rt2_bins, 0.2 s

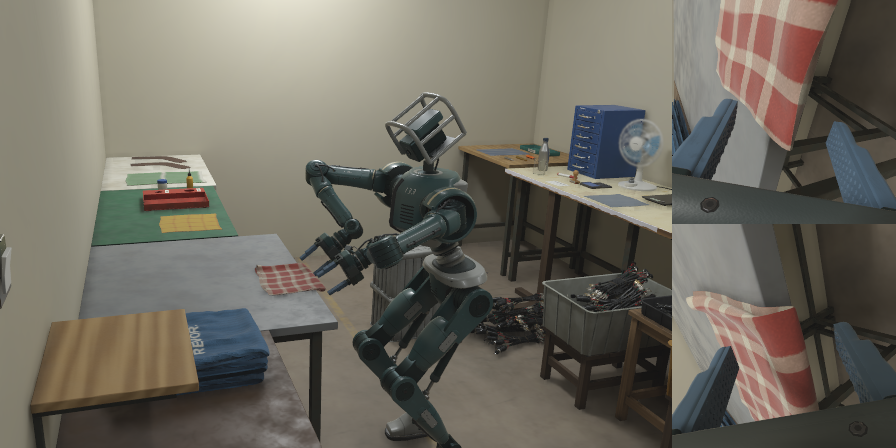R 428 -105 812, 80 1 -60, -60 1 -80, 72. L 424 81 815, 86 -1 -51, -51 2 -86, 67. Base. Camera 1027 2000 1639, -30 -91 -29, -95 31 2

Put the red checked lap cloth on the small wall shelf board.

0 138 128 128 127 126 128 98 138 128 127 127 123 128 104 128 128 128
